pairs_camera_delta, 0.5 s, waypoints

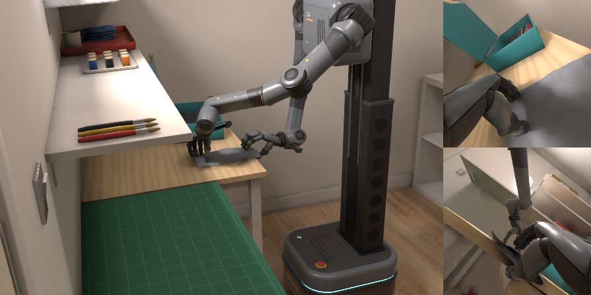R 120 19 2043, -76 65 -6, -55 -68 -48, 48, tips 17 16 124, 27 80 125, 6 82 125, -16 81 121. L -76 33 2002, 5 91 41, 46 34 -82, 55, tips 17 -11 124, 27 -82 125, 6 -82 125, -16 -82 121. Base. Camera 1581, -6 -92 -38

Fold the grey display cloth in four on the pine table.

R: position x=+4 y=-7 z=-1 grip=-12 thumb thumb_x=+0 thumb_y=+6 thumb_z=+0 index index_x=+0 index_y=-8 index_z=+1 middle middle_x=+0 middle_y=-8 middle_z=+0 ring ring_x=+0 ring_y=-9 ring_z=+0 | L: position x=+0 y=+2 z=+0 rotation rx=+0.2 ry=+0.0 rz=+0.0 thumb thumb_x=+1 thumb_y=+0 thumb_z=+0 index index_x=+0 index_y=+0 index_z=+0 middle middle_x=+0 middle_y=+0 middle_z=+0 ring ring_x=+0 ring_y=+0 ring_z=+0 | base forward=+0 left=+0 turn_left=+0.0
